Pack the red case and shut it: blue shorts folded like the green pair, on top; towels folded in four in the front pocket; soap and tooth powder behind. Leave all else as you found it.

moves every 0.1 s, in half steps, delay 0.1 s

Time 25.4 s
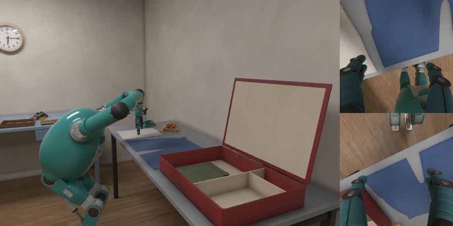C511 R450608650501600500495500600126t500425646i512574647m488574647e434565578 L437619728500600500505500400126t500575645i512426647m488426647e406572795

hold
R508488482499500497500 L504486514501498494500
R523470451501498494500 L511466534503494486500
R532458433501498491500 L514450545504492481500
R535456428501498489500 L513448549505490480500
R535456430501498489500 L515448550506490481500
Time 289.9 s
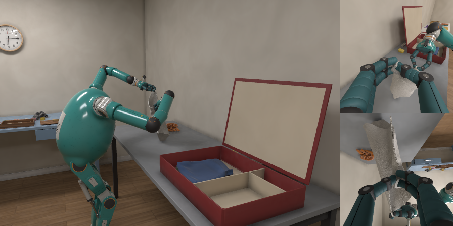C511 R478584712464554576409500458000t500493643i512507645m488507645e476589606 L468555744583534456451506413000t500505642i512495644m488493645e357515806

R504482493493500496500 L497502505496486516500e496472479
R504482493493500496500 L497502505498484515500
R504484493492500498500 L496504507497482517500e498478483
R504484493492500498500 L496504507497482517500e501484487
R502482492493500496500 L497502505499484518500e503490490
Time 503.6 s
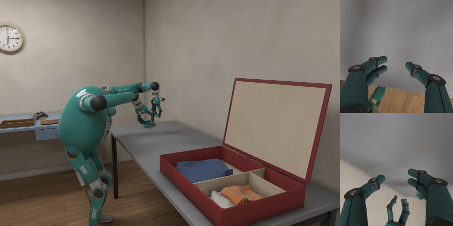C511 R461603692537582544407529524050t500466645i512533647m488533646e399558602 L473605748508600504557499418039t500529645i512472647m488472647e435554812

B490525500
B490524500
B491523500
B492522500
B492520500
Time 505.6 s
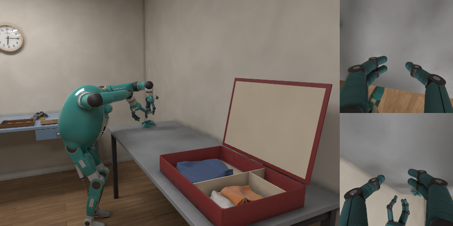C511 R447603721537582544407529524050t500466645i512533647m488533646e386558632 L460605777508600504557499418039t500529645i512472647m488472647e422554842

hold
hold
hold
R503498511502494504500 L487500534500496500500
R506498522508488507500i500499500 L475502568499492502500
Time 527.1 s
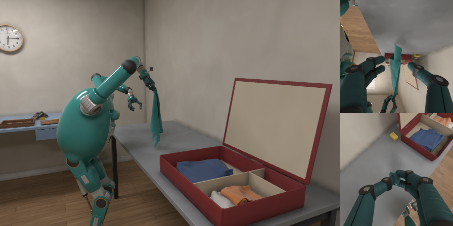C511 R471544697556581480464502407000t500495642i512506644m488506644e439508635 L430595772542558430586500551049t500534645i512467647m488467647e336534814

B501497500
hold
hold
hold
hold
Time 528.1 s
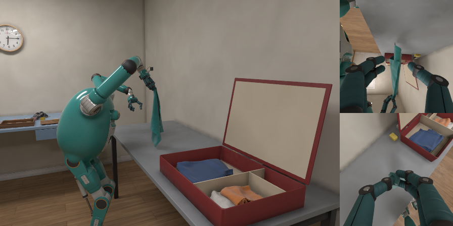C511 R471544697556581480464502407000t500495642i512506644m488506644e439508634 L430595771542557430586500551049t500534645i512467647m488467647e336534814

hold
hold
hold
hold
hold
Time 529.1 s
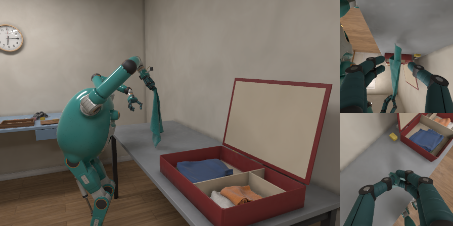C511 R471544697556581480464502407000t500495642i512506644m488506644e439508634 L430595771542557430586500551049t500534645i512467647m488467647e336534814

hold
hold
hold
hold
hold
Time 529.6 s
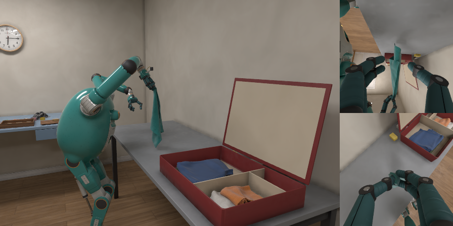C511 R471544697556581480464502407000t500495642i512506644m488506644e439508634 L430595771542557430586500551049t500534645i512467647m488467647e336534814

hold
hold
hold
hold
hold
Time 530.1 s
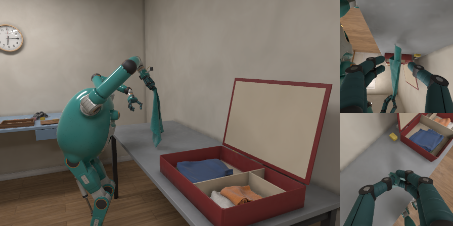C511 R471544697556581480464502407000t500495642i512506644m488506644e439508634 L430595771542557430586500551049t500534645i512467647m488467647e336534814

hold
hold
hold
hold
hold
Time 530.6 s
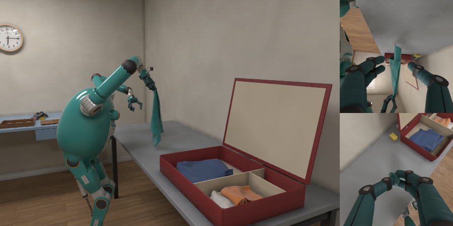C511 R471544697556581480464502407000t500495642i512506644m488506644e439508634 L430595771542557430586500551049t500534645i512467647m488467647e336534814

hold
hold
hold
hold
hold
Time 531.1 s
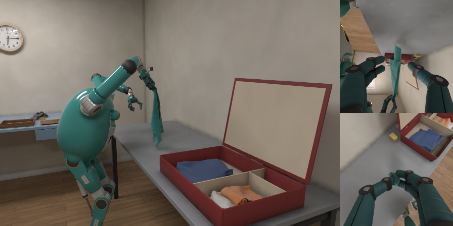C511 R471544697556581480464502407000t500495642i512506644m488506644e439508634 L430595771542557430586500551049t500534645i512467647m488467647e336534814

hold
hold
hold
hold
hold
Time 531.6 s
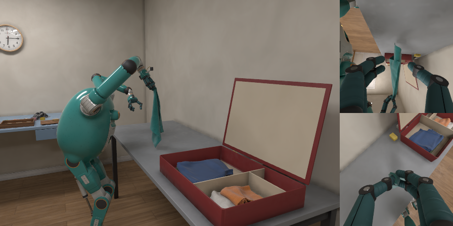C511 R471544697556581480464502407000t500495642i512506644m488506644e439508634 L430595771542557430586500551049t500534645i512467647m488467647e336534814

hold
hold
hold
hold
hold
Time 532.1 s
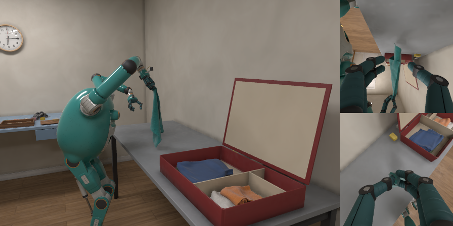C511 R471544697556581480464502407000t500495642i512506644m488506644e439508634 L430595771542557430586500551049t500534645i512467647m488467647e336534814

hold
hold
hold
hold
hold
hold
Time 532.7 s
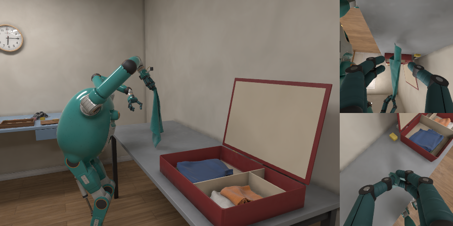C511 R471544697556581480464502407000t500495642i512506644m488506644e439508634 L430595771542557430586500551049t500534645i512467647m488467647e336534814

hold
hold
hold
hold
hold
L533500487496512500500t500498500i500502500m500502500
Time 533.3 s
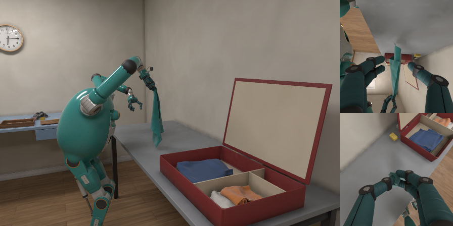C511 R471544697556581480464502407000t500495642i512506644m488506644e439508634 L430595771542557430586500551049t500534645i512467647m488467647e336534814

L567500472489524499500t500494499i500505499m500505499
L583502467488528498500t500497500i500503500m500502500
L582500466489528496500t500491499i500508499m500507499
L578498464489528496500t500498500i500502500m500502500
L578498464488528498500t500493499i500506499m500506499
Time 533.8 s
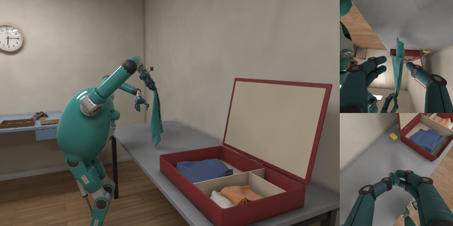C511 R471544697556581480464502407000t500495642i512506644m488506644e439508634 L447595763525550417595502530037t500527645i512473646m488473646e367541827

L578500464486528497500t500503501i500498501m500499501
L580502465487528495500t500502501i500499501m500499501
L580500465489528496500m500499501
L580500465488528498500i500501500e621536477
L578500464488528498500t500496499i500504499m500503499e619536465
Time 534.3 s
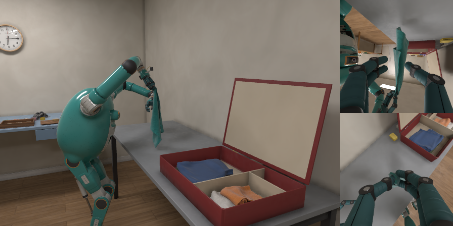C511 R471544697556581480464502407000t500495642i512506644m488506644e439508634 L468595753502539408600502503037t500527645i512473647m488473647e401551825

L572502463488526498500t500498500i500502500m500502500e611532455
L541506457489520499500t500495499i500504499m500504499e575528465
L507508451494514499500t500500501i500501500m500501500
L489514447495510501500
L489510447495510501500t500501500
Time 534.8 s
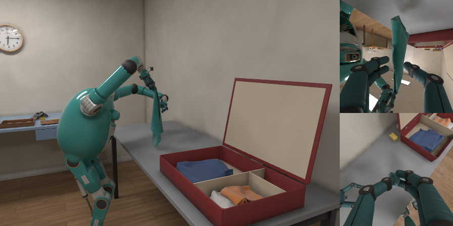C511 R471544697556581480464502407000t500495642i512506644m488506644e439508634 L479597741484530406599500483031t500524645i512477646m488476646e420558817

L490514448495510501500
L491514447496510500500t500499500
L490514446495512501500t500496500i500502500m500502500
L489512450495512501500t500501500i500499500m500499500
L494508471t500501500i500500501m500501500
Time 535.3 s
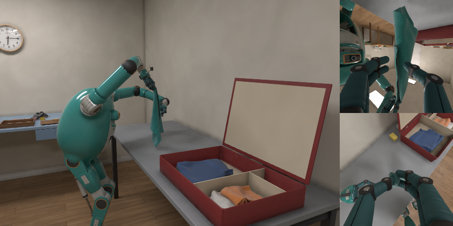C511 R471544697556581480464502407000t500495642i512506644m488506644e439508634 L475600727473525407596501473029t500523645i512477646m488477646e427563811

Lt500501500i500499500
L500500500
hold
hold
hold
hold
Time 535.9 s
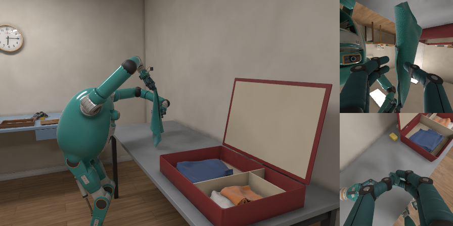C511 R471544697556581480464502407000t500495642i512506644m488506644e439508634 L475601724472524407596500471030t500524645i512477646m488477646e427563811

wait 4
L491502483m500499500
L483506465t500496499i500503499m500502499
L479510456t500498500i500502500m500502500e506498494
L482510460t500494498i500504499m500504499e509498492
L487506470t500500501i500502501m500501501
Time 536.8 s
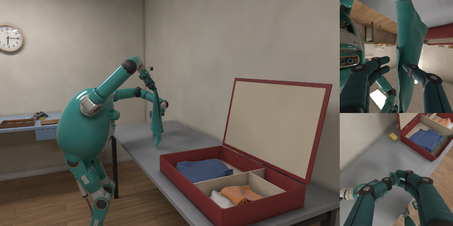C511 R471544697556581480464502407000t500495642i512506644m488506644e439508634 L471602716472524407596500471025t500521645i512479646m488479646e428563810

L491508479t500496499i500503500m500502500
L494504483t500490497i500508498m500507498
L494504483t500499500i500501500m500501500
L495506481t500498500i500503500m500503500
L494506483t500506502i500497501m500497501
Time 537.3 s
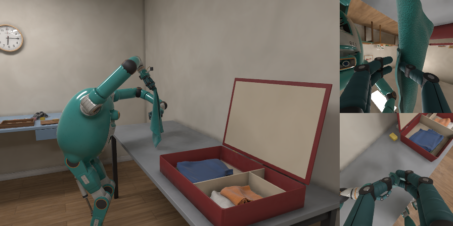C511 R471544697556581480464502407000t500495642i512506644m488506644e439508634 L469604711472524407596500471016t500516644i512483646m488483646e430564809

L496502491m500498501
L499500497
hold
Lt500498500i500501500m500502500
Lt500495499i500504499m500504499
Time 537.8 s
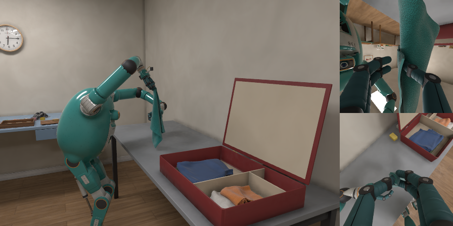C511 R471544697556581480464502407000t500495642i512506644m488506644e439508634 L468604710472524407596500471021t500520645i512482646m488481646e430564809

Lt500498500i500502500m500502500
Lt500494498i500505499m500505499
Lt500499501i500501501m500502501
Lt500497499i500502499m500503499
Lt500489496i500508497m500509497
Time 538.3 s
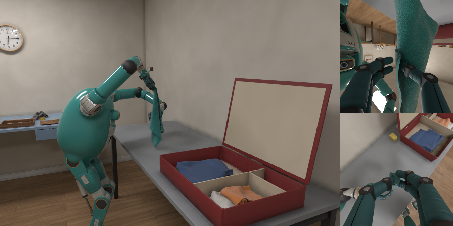C511 R471544697556581480464502407000t500495642i512506644m488506644e439508634 L468604710472524407596500471012t500515644i512486646m488486646e430564809

Lt500498499i500502499m500502499
Lt500495498i500505499m500505499
Lt500504503i500497502m500498502
Lt500494498i500504499m500505499
Lt500486493i500511495m500511495
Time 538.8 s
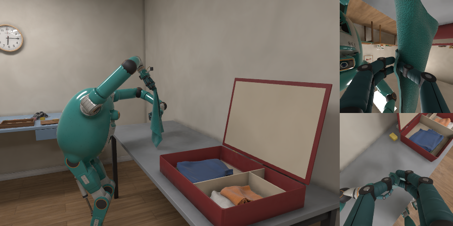C511 R471544697556581480464502407000t500495642i512506644m488506644e439508634 L468604710472524407596500471003t500510643i512489645m488490645e430564809

Lt500481490i500515494m500515493
hold
Lt500482490i500514494m500516493
Lt500481489i500515493
Lm500517492
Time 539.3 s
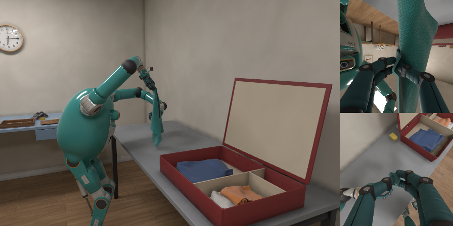C511 R471544697556581480464502407000t500495642i512506644m488506644e439508634 L468604710472524407596500471000t500507642i512492644m488492645e430564809

Li500516493
Lt500480489
hold
hold
hold
hold
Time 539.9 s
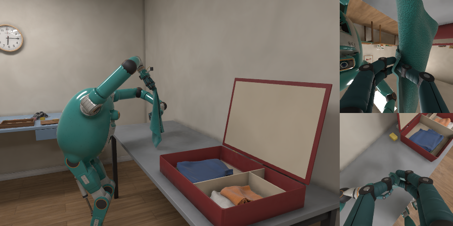C511 R471544697556581480464502407000t500495642i512506644m488506644e439508634 L468604710472524407596500471000t500506643i512492645m488492645e430564809

hold
hold
R499504497504506505500 L490492517507492495500
R498508496510510510500 L482484536514482492500
R496510495512512511500 L477478544516478488500
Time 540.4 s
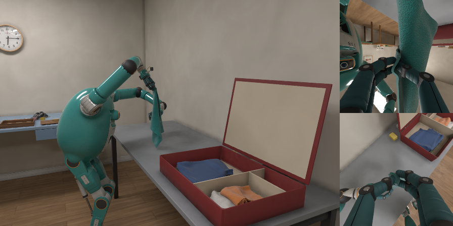C511 R471545696553582480461503408000t500495642i512506644m488506644e440509633 L467603712477528407597499475000t500506643i512492645m488492645e424560813

R498510496512512511500 L478480543516478488500m500517492
R499510495512512511500 L479480541516478488500
R499512495512514511500 L479478541518480489500m500517492
R496514495516516516500 L473472540521480496500
R492514493520516518500 L466464536524480502500
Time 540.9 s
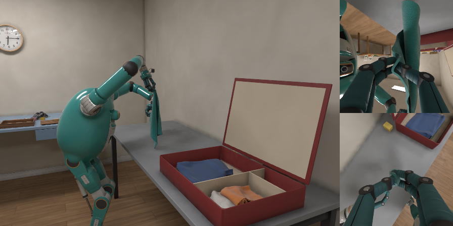C511 R470548695542590485450509414000t500495642i512506644m488506644e442511630 L462597724499544410599491495000t500506643i512492645m488492645e405549823

R492516491520518521500 L465460533524482507500
R493516489522518522500 L465462533526482508500
R493516492522518522500 L465462533526482508500
R492516491522518522500e506516465 L465460533526482508500
R491518492522520522500 L465460533524480507500
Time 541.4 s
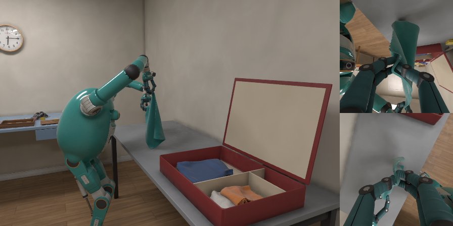C511 R467552693522598499434514426000t500495642i512506644m488506644e445517621 L453587733512563424599495511000t500506643i512492645m488493645e387541826

R492516491522518522500 L464462530524480507500
R492518491519516520500 L468464519524484507500i500516492
R491518492518514517500 L473468510525486509500
R492518493516514516500 L476470505525488509500t500480488
R492518493516514516500 L476470505524488507500
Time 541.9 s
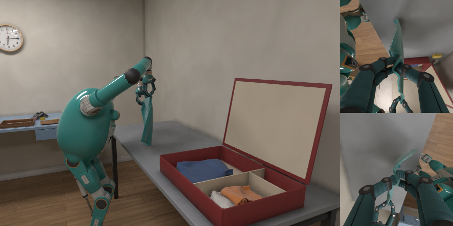C511 R464557691505599515421514440000t500495642i512506644m488506644e447523611 L445578740518580443597497526000t500506643i512492645m488493645e382539826

R491516492516512516500 L474470506524486507500
R491516492517512514500t500519489 L474470506524486507500
R491518492517514514500 L476470505524486507500
R491520492516512516500 L476472505523486508500
R491518492518512517500e494522462 L475472504525486509500e531468483
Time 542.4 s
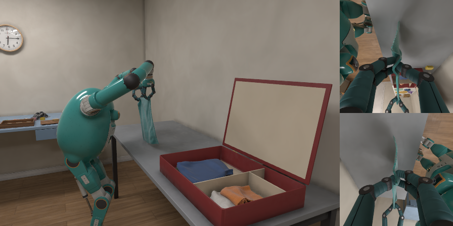C511 R461562690494595531413510452000t500495642i512506644m488506644e447530602 L439570742520591464593495537000t500506643i512492645m488493645e388534823

R492516493516512516500 L476472505523488508500e527466481
R497510494508508509500 L485482503514492503500
hold
hold
R501500498m500484492 L500500504
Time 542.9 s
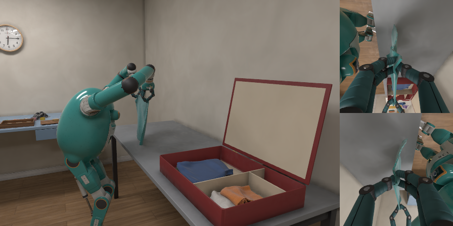C511 R460564689488591540409506459000t500495642i512506644m488506644e446532597 L435566743519596478590493544000t500506643i512492645m488493645e392530821

hold
hold
hold
hold
hold
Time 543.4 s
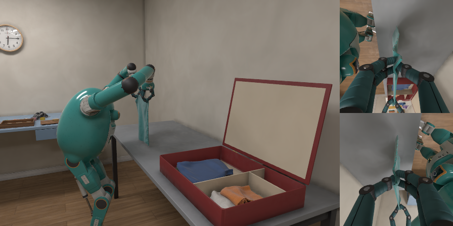C511 R460564689488591540409506459000t500495642i512506644m488506644e446532597 L435566743518596478590493544000t500506643i512492645m488493645e392530821

hold
hold
hold
hold
hold
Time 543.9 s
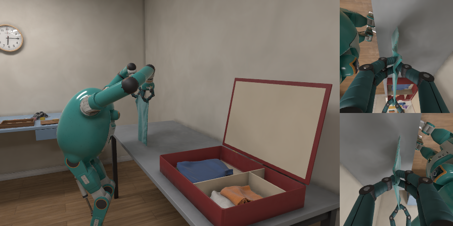C511 R460564689488591540409506459000t500495642i512506644m488506644e446532597 L435566743518596478590493544000t500506643i512492645m488493645e392530821

hold
hold
hold
hold
hold
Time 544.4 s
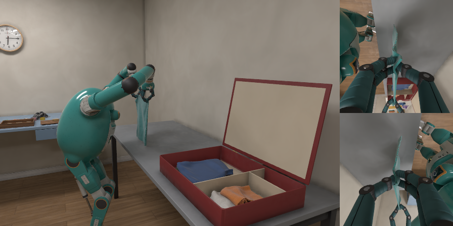C511 R460564689488591540409506459000t500495642i512506644m488506644e446532597 L435566743518596478590493544000t500506643i512492645m488493645e392530821

hold
hold
hold
hold
hold
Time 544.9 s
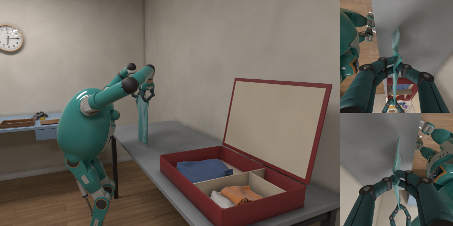C511 R460564689488591540409506459000t500495642i512506644m488506644e446532597 L435566743518596478590493544000t500506643i512492645m488493645e392530821

hold
hold
hold
hold
hold
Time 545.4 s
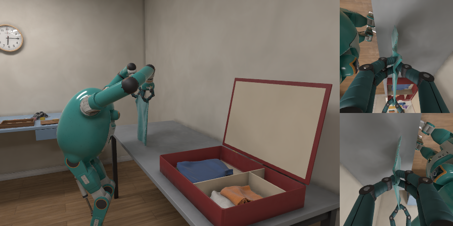C511 R460564689488591540409506459000t500495642i512506644m488506644e446532597 L435566743518596478590493544000t500506643i512492645m488493645e392530821

hold
hold
hold
hold
hold
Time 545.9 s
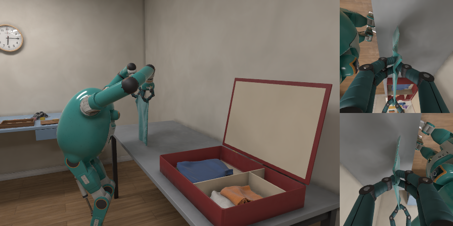C511 R460564689488591540409506459000t500495642i512506644m488506644e446532597 L435566743518596478590493544000t500506643i512492645m488493645e392530821

hold
hold
hold
hold
hold
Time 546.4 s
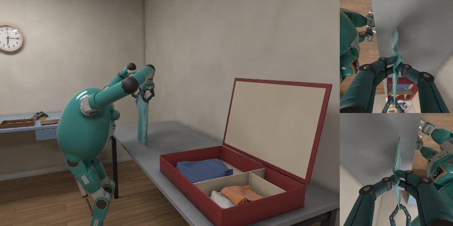C511 R460564689488591540409506459000t500495642i512506644m488506644e446532597 L435566743518596478590493544000t500506643i512492645m488493645e392530821

hold
hold
hold
hold
hold
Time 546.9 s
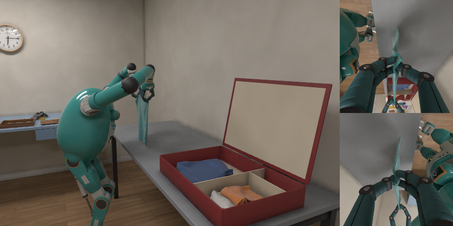C511 R460564689488591540409506459000t500495642i512506644m488506644e446532597 L435566743518596478590493544000t500506643i512492645m488493645e392530821

hold
hold
hold
hold
hold
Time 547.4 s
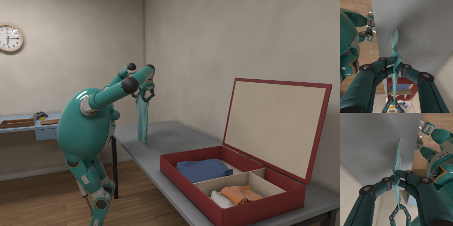C511 R460564689488591540409506459000t500495642i512506644m488506644e446532597 L435566743518596478590493544000t500506643i512492645m488493645e392530821

hold
hold
hold
hold
hold
